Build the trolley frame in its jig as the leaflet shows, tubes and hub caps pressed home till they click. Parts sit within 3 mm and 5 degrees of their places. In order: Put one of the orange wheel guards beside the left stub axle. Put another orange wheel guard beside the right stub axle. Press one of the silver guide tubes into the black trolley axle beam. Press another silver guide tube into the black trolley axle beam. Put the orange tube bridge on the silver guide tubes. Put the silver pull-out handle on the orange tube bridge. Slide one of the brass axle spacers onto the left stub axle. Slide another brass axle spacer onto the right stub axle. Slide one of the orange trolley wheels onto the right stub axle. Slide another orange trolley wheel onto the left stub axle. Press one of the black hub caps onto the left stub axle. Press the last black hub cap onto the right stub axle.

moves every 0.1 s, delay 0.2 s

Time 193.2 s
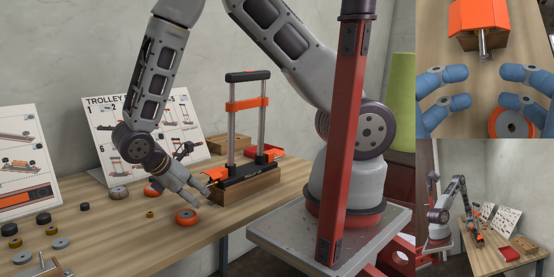C516 R495593443550574545560508420030t518477631i518523630m482523631r482477631e505463415

R492489499499520520500
R492491499499521519500
R491492498499521519500m500501500
R490494498500522518500
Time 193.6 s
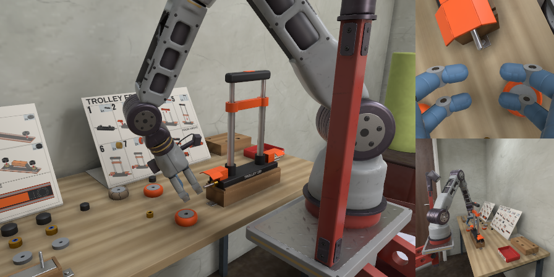C516 R491588442537588531532520407032t518476631i518523630m482523631r482477631e516454420

R490495497500522518500
R490497498500523517500
R489498497501523516500
R487499496502524515500
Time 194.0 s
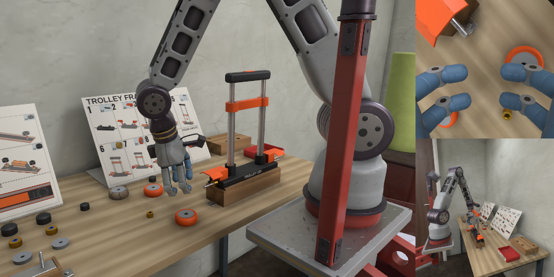C516 R487586441520596521495523403032t518476631i518524630m482524631r482476631e525448422

R487500495502524514500
R485502495503524514500
R483503495504525513500
R482504494504525513500
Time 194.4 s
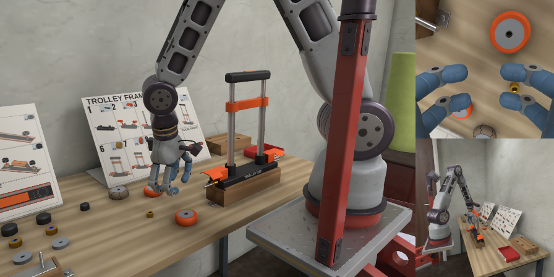C516 R481586439506598519457520412032t518476631i518524630m482524631r482476631e528446422

R480504494504525512500
R480505494503525511500
R480505495502524511500
R482503495502523511500
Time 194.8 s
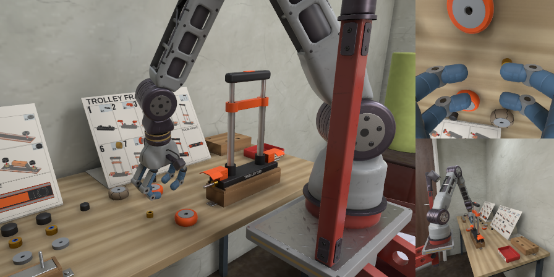C516 R473588437497597524425514435032t518476631i518524630m482524631r482476631e526447419

R487502497500519510500
R494503499499513508500
R498508502499507504500
R498512503
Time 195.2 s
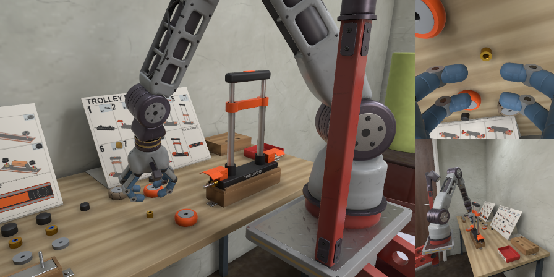C516 R466589435490596527408502460032t518476631i518524630m482524631r482476631e522449417

R499510503
hold
R500500500
hold
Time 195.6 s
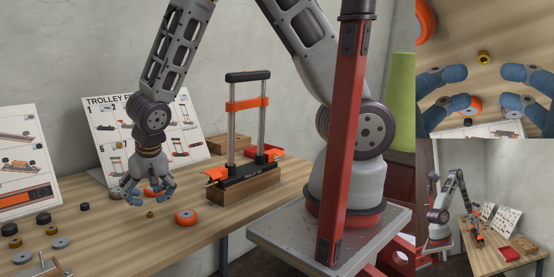C516 R465593436490596527407500464032t518476631i518524630m482524631r482476631e519451418

R500501501
R499506504
R498512506t500503500i500499500m500498500r500502500
R498517507500500501500
R498519506t500503499i500496499m500496499r500504499
R499519506t500501500i500499500m500499500r500501500
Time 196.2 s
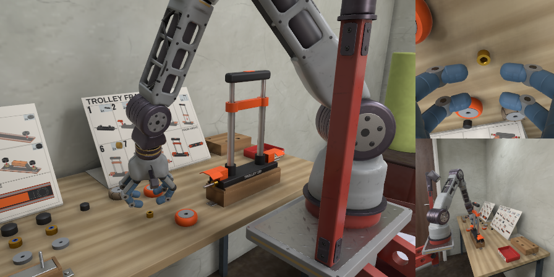C516 R465595437490596527407500464032t518476631i518524630m482524631r482476631e517453419

R498516505
R499509503t500501499i500498499m500497499r500503499
Rt501500500i500499501m500499500r500501500
R500500500t500500499i500499500
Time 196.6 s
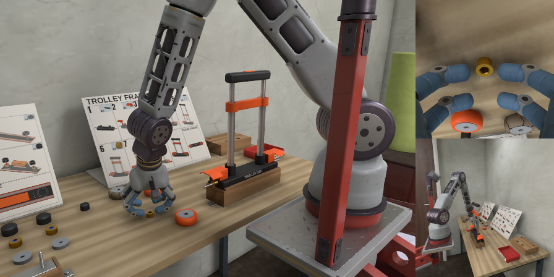C516 R464603440489596527407499464027t518479631i518522630m482521630r482479630e511458420

Rt500502499i500496499m500496499r500504499
Rt500502500i500498500m500497500r500503500
Rt500504501i500496501m500496501r500504501
Rt500504501i500496501m500496501r500504501
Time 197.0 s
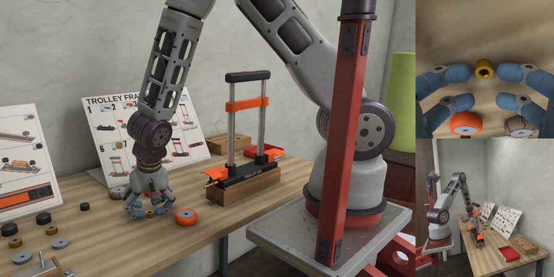C516 R464604440489596527407499464023t518480630i518519630m482519630r482482630e511458421

Ri500496500m500496500r500504500
Rt500503500i500495500m500495500r500505500
Rt500499500i500499500m500495500r500505500
Rm500495500r500505500
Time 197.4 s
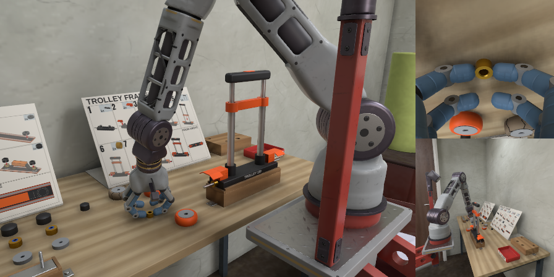C516 R464604440489596527407499464016t518484631i518516631m482514631r482486631e511458421

Rm500495500r500505500
Rm500495500r500505500
Rm500495500r500505500
Rt500503499i500497498m500498498r500502498
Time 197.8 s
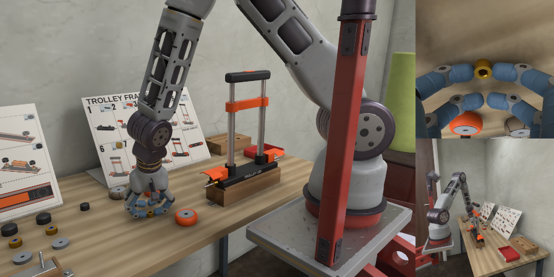C516 R464604440489596527407499464017t518483631i518515631m482509631r482492631e511458421

Rt500505498i500494497m500496497r500504497
hold
R500499500t500505499i500493498m500496498r500504498
R500493500r500504498
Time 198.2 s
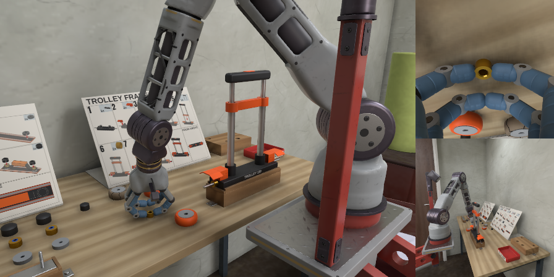C516 R464604440489596527407499464014t518484630i518514630m482507630r482494630e511458421

R500486500m500496498
R500482500t500504498
R500483500
R500490500
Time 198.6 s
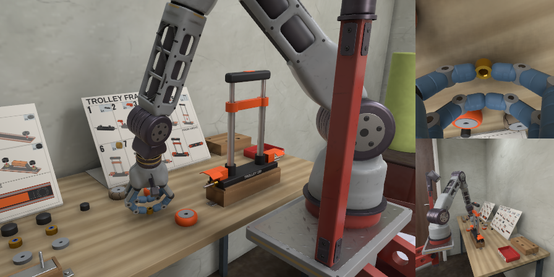C516 R464600440489596527407499464013t518485631i518514631m482506630r482494630e513456421

R500496500
hold
hold
R501494501t500505497i500492496m500495497r500505497
R502487504499500500500t500506496i500491495m500493496r500507496
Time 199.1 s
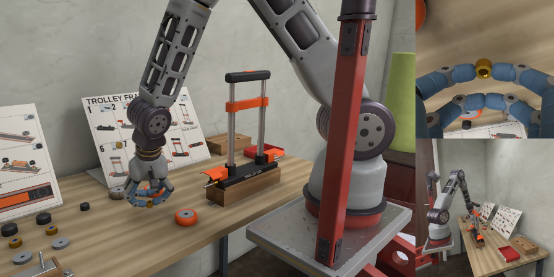C516 R464596440489596527407499464013t518485631i518514631m482506630r482494630e516454420

R507482514497502501500
R513481526494503501500i500490495
R520479537492504501500
R524478542492505502500
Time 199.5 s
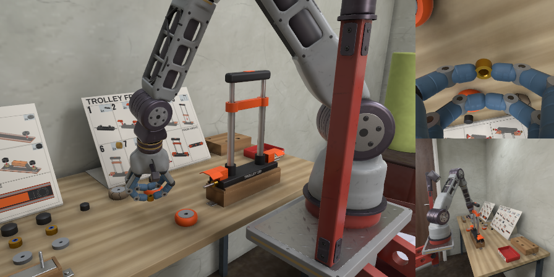C516 R465592442489596526406498465012t518485630i518514631m482506630r482494630e521451422

R527477543491505502500
R528478542491505502500
R529478544490506502500
R532478545489506502500
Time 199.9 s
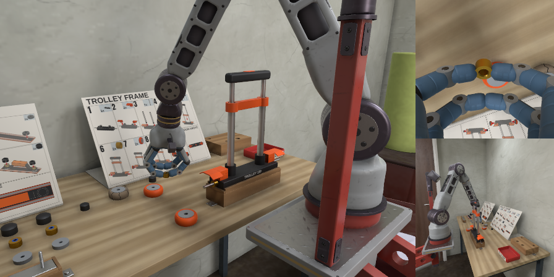C516 R475582459488598514404492472012t518485630i518514631m482506630r482494630e534444432

R536478546488507503500
R538479546487508503500
R541481546486508503500
R543483545485508503500
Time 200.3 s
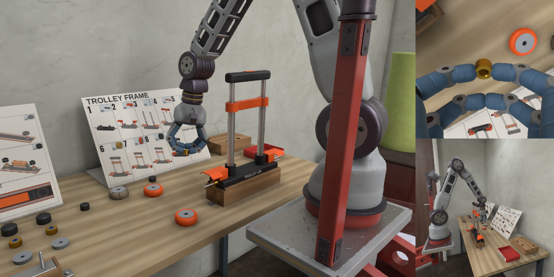C516 R488573477484599499403484483012t518485630i518514631m482506630r482494630e548440441

R546486543484509503500
R547489541483510504500
R550493539481511504500
R553497537479512504500
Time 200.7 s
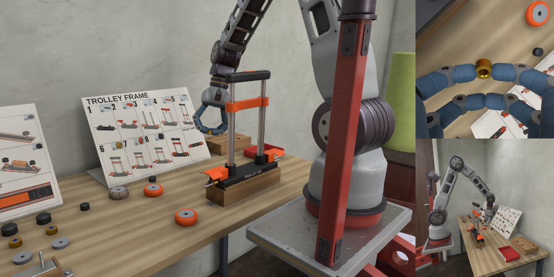C516 R505565496478595480403477500012t518485630i518514631m482506630r482494630e557441451

R556504532478512505500
R558510527477513505500
R558518520476514505500
R557525514476514505500
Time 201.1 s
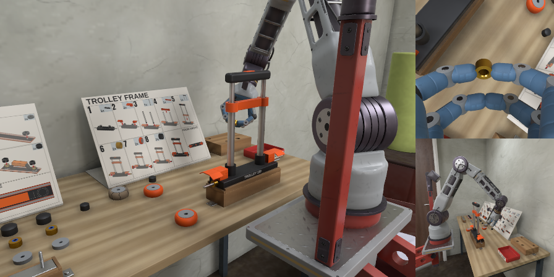C516 R527563511466584457406474524012t518485630i518514631m482506630r482494630e566448470

R554533505476514506500
R551539498476513506500
R546544491476513506500
R540545486477513505500
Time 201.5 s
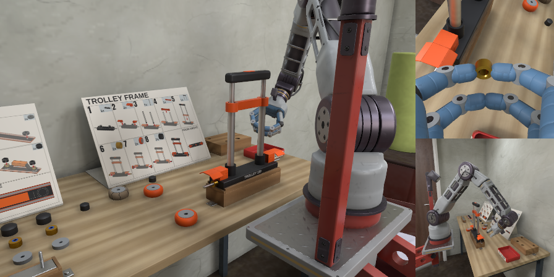C516 R550573517449562440416480551012t518485630i518514631m482506630r482494630e581463492

R529541482480511504500
R517533481484509503500
R504520484490506502500
R495508488495503501500
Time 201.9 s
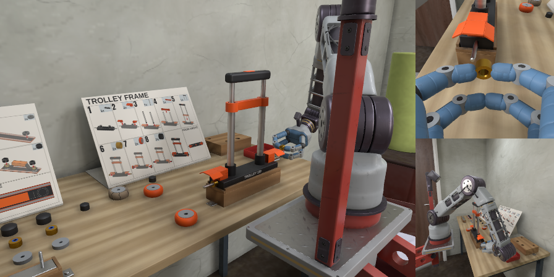C516 R567590512434536434428495570012t518485630i518514631m482506630r482494630e598486507

R494501493
hold
hold
hold
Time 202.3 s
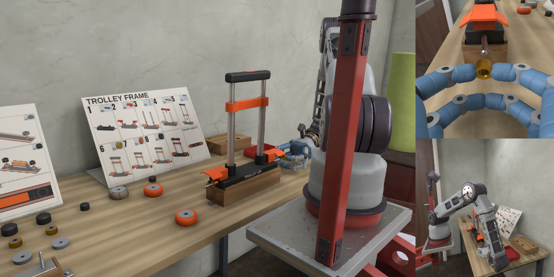C516 R566595507429528435433500574012t518485630i518514631m482506630r482494630e602491510

R494500496500500501500
R489500491499501501500
R488500490499501501500
R490500491
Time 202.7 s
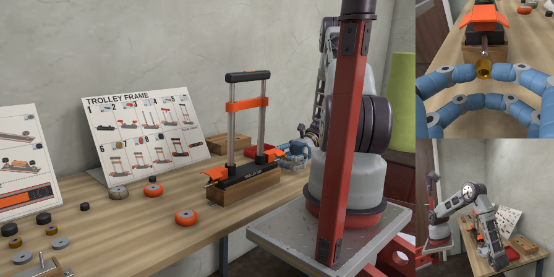C516 R566595506429528435433500574012t518485630i518514631m482506630r482494630e601491510

R490500492
R489500491
R487500489
R485499487
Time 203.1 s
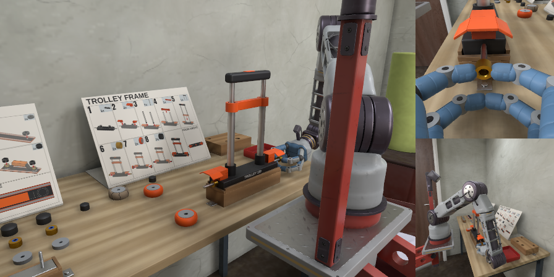C516 R561595502428527436433500574012t518485630i518514631m482506630r482494630e599490510

R486500488
R489500490
R494499494
hold
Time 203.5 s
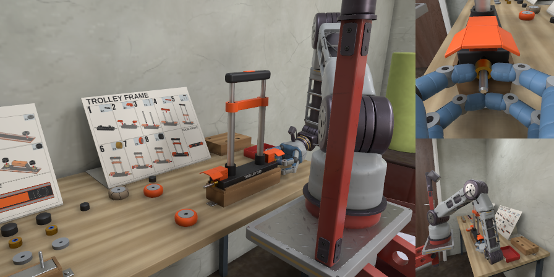C516 R555595497428527436433500574012t518485630i518514631m482506630r482494630e595488509

hold
R500500500
Rt500504498i500493496m500495497r500505497
Rt500501499i500497499m500498499r500502499
Rt500499500i500500501m500501500r500499500
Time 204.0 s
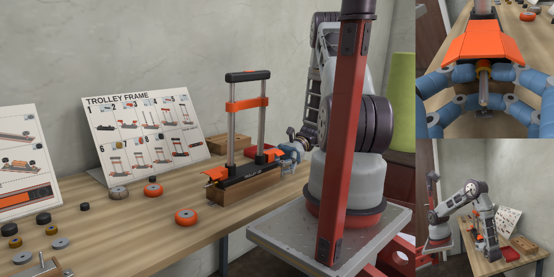C516 R554595496428527436433500574012t518485630i518514631m482506630r482494630e594488509

Ri500501500
Rt500499500m500501500r500499500
Ri500501499m500501500r500499500
Rt500497500i500503500m500503500r500497500
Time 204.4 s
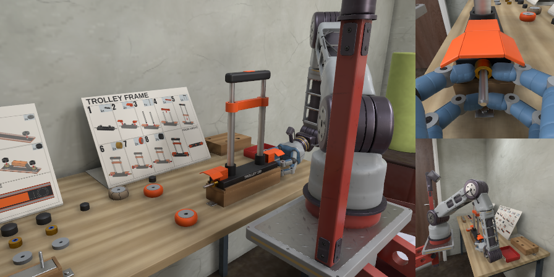C516 R554595496428527436433500574015t518484631i518515631m482507630r482493630e594488509

Rt500493500i500507499m500509500r500491500
Rt500491500i500509499m500514500r500486500
Rt500495500i500507500r500487501
Rt500499500i500503501
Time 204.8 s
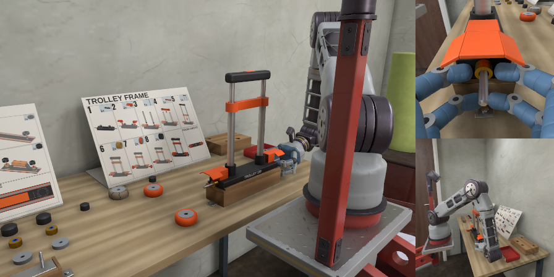C516 R554595496428527436433500574024t518479631i518519631m482512630r482488630e594488509

Rt500502500i500500501
Ri500499500
hold
R501500501
R507500506
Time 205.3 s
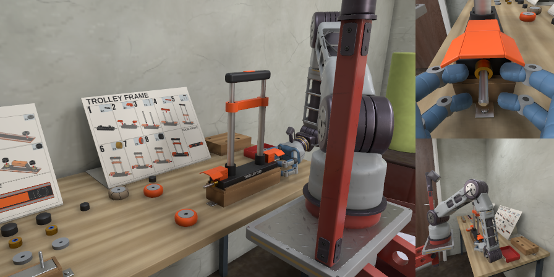C516 R554595496428527436433500574031t518477631i518523631m482522630r482477631e594488509

R514500512
R522499519
R526497522
R522492520
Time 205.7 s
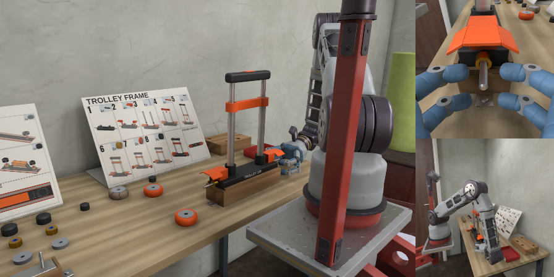C516 R558595499428527436433500574030t518477631i518523631m482522630r482477631e596489509

R515489514
R508492507
hold
hold
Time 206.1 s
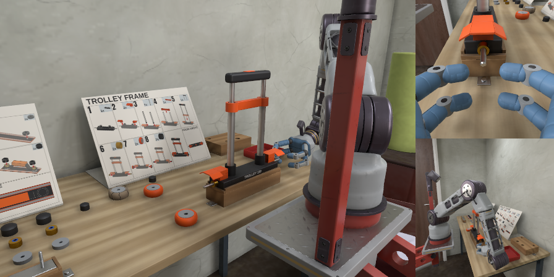C516 R566591507428527436433500574030t518477631i518523631m482522630r482477631e601489509

hold
Rt500498502i500502502m500503503r500498502
Rt500488510i500512510m500513511r500487510
Rt500472516i500531516m500532517r500469516
Rt500462514i500539514m500539514r500461514
Rt500464507i500535507m500535507r500465507
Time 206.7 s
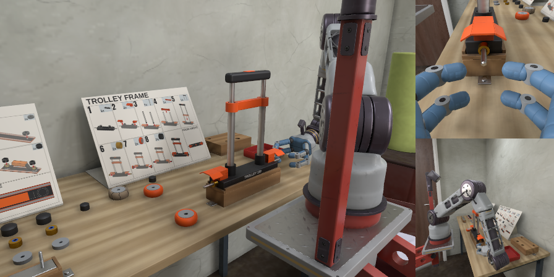C516 R566591507428527436433500574043t518470637i518530637m482530637r482470637e602489508

Rt500475500i500524500m500524500r500476500
hold
hold
hold
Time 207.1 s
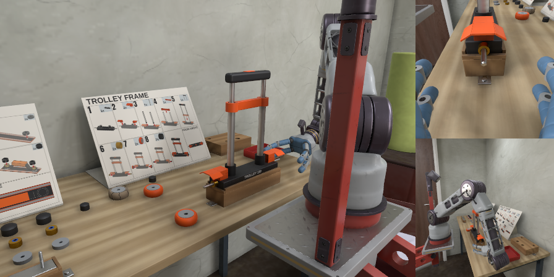C516 R566591507428527436433500574126t519429648i518571647m482571648r482429647e601489508

R498498500499497497500t500508500i500497500m500497500r500503500
R495493500498494493500t500512500i500493500m500493500r500507500
R489483502497489488500t500512500i500490500m500490500r500510500
R484471505497485484500t500508500i500489500m500490500r500511500
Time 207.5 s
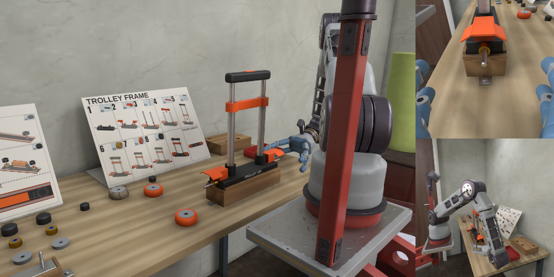C516 R566591507431528433431503572125t519431647i518572647m482572647r482429647e601489508

R477459508500483482500t500506500i500489500m500490500r500511500
R471451510503482481500t500504500i500489500m500490500r500511500
R465449511508483482500t500504500i500489500m500490500r500511500
R460451509513485483500t500505500i500489500m500490500r500511500
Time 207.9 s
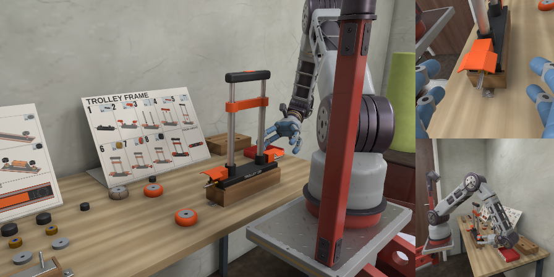C516 R559577508455541421420521556100t519442647i518558647m482559647r482442647e586478504

R455455505518488485500t500506500i500496500m500491500r500504500
R451461501521491486500t500507500i500496500m500497500r500504500
R449468495523494488500t500507500m500497500
R447475490525497489500t500499500i500495500m500497500r500505500
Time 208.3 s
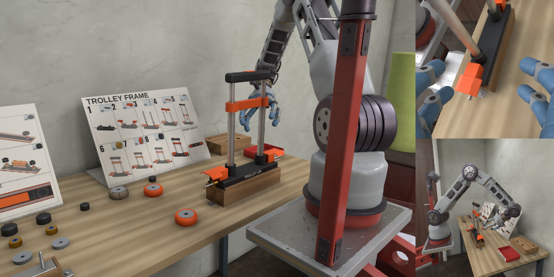C516 R542558511484565426416531545084t519448647i518548647m482548647r482452647e568461488

R447483484526499491500t500502500i500489499m500489499r500511499
R447490478527500492500t500499500i500499500m500499500r500501500
R448498471527501493500t500501500i500501500m500500499r500499500
R448504466526501494500t500502500i500505500m500504500r500495500
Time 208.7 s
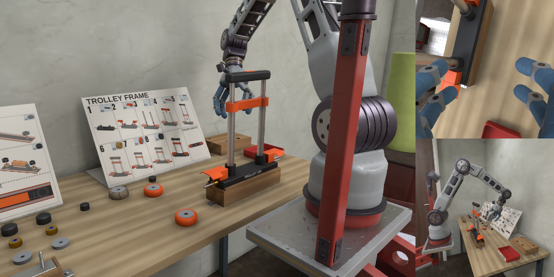C516 R520550507499589455419526552073t519452647i518541647m482542647r482459647e558447465

R452511461524501495500
R457515456522500495500
R463519452519499495500
R468522450517498496500
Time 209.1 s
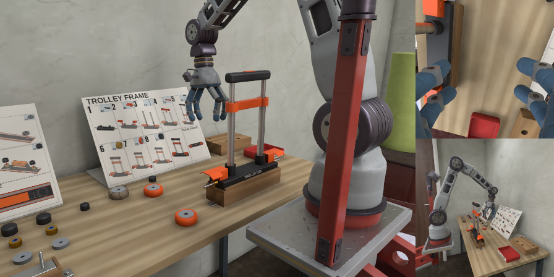C516 R500553492508599490421512560075t519454647i518545647m482545647r482455647e553440445

R473524448514497497500
R478525446512496496500
R484526445509496496500
R489526444507495497500
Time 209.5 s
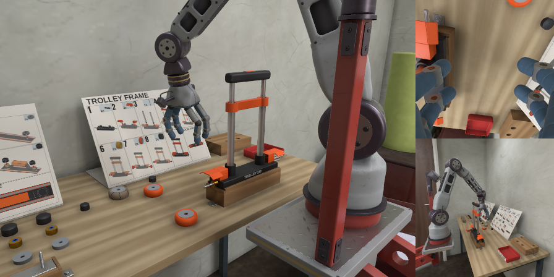C516 R488562472514598515419503558075t519454647i518545647m482545647r482455647e546440434

R495526444505494497500
R500526444504494497500
R505526446502494497500
R508525450501494498500
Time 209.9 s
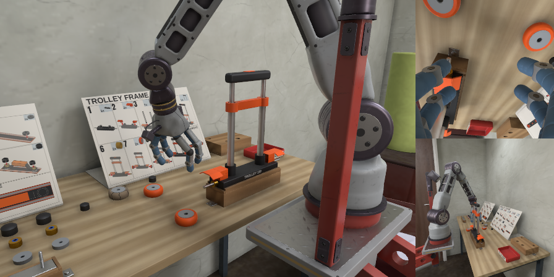C516 R484573448517595527414501552075t519454647i518545647m482545647r482455647e536442424

R511522461500495500500
R511519473500496502500
R508519489
R505518500499499501500
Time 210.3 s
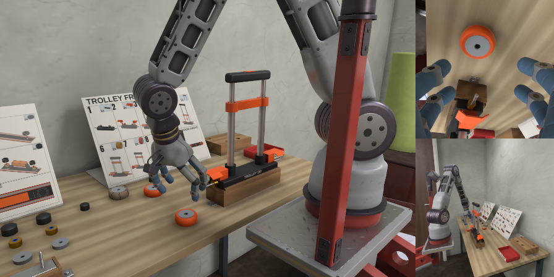C516 R488583430516594531411501545075t519454647i518545647m482545647r482455647e530445414

R502511504
hold
hold
hold
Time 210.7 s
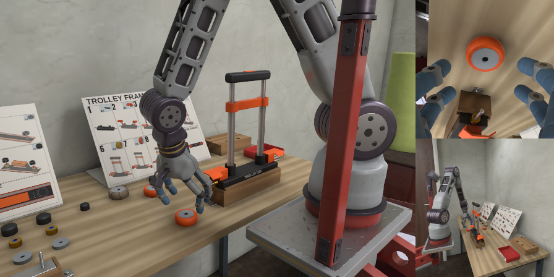C516 R490589429515594531410500543075t519454647i518545647m482545647r482455647e526447413

R501506503
R502513506t500501500i500498500m500498500r500502500
R502518507t500504500i500495500m500495500r500505500
R503519506501500500500
R503518506t500504500i500496500m500496500r500504500
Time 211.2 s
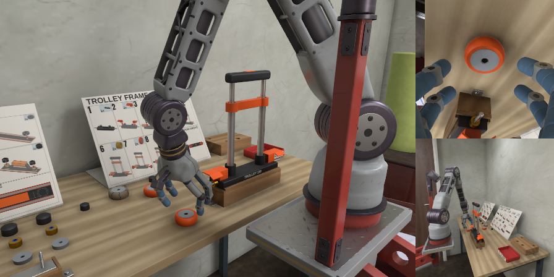C516 R490591430515594530410500543075t519454647i518545647m482545647r482455647e524448413

R503515505500500500500t500503500i500495500m500495500r500505500
R502509503t500514498i500479497m500480497r500521497
Rt500502500i500499500m500499500r500501500
R500500500t500499500i500503500m500504500r500496500
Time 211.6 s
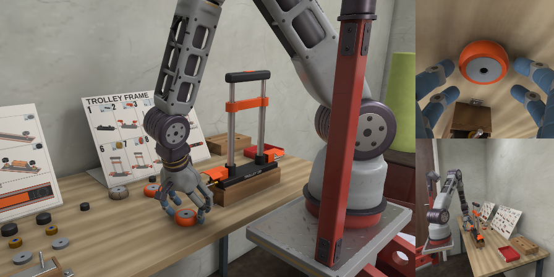C516 R491599433515594531410500543065t519459647i518540647m482540647r482460647e518453414

Rt500499500i500501501m500501501r500499501
Ri500500501m500495500r500505500
Ri500500501m500495500r500505500
Rm500495500r500505500
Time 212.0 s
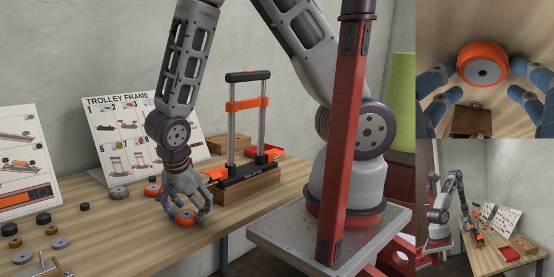C516 R492599433515594531410500543059t519461647i518537646m482536647r482464646e517453415

Rt500509499i500487498m500488498r500511498
Rt500528492i500461486m500463485r500537485
Rt500544481i500442467m500447466r500553466
Rt500547477i500439460m500453464r500548464
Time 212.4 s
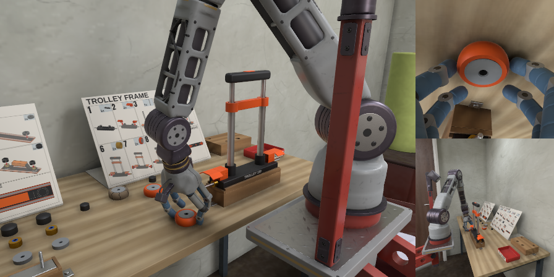C516 R492599433515594531410500543056t519463646i518535647m482528646r482472646e517453415

R500499500t500546478i500440463m500469479r500531479
R500491500t500541483i500445470m500475486r500525486
R500483500t500537486i500449475m500479489r500521489
R500479500t500533489i500453480m500482491r500518491
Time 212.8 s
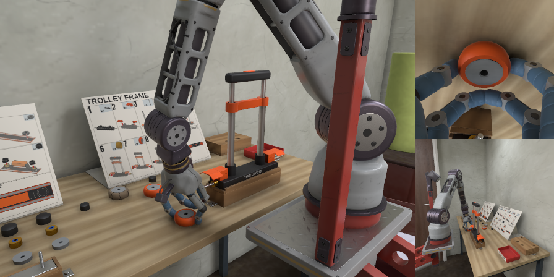C516 R492599433515594531410500543050t519467645i518533646m482505637r482496637e517453415

R500481500t500529491i500458483m500486493r500514493
R500488500t500527493i500461486m500489495r500511495
Rt500525494i500464488m500491496r500508496
Rt500523494i500466489m500493497r500507497
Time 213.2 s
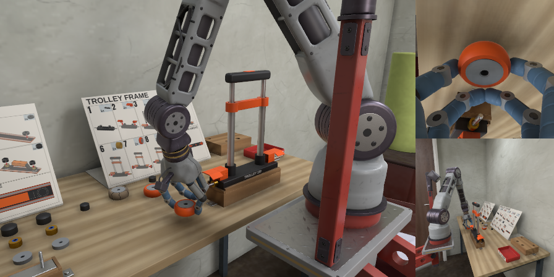C516 R492592433515594531410500543050t519467646i518533646m482505640r482495640e524448415

Rt500522495i500468491m500495498r500505498
R500498500t500520495i500471492m500497499r500503499
R499490500500501499500t500519495i500472492m500498499r500502499
R499480502499502496500t500518496i500473493m500499500r500501500
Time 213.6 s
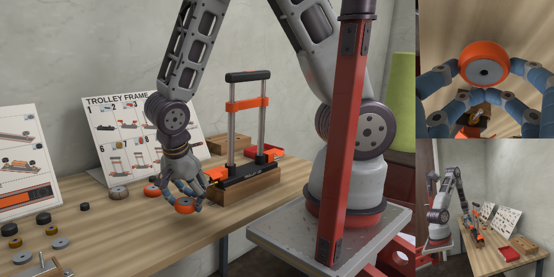C516 R492591433515594531410500543051t519466646i518533647m482506641r482494641e525448415

R497469510497505491500t499517496i500474493m500499500r500499500
R496462519493508486500i500475494m500500499
R497463533488511483500m500500499
R500468544484512483500r500501500
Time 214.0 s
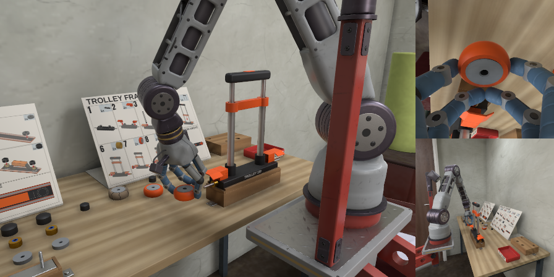C516 R491581435525593527413509548051t518466647i518534647m482507641r482493641e529446417

R506475553481512486500i500473493m500499500r500502499
R512479557479512489500t501518496i500472492m500497499r500503499
R518484558478511493500
R523487557478511497500
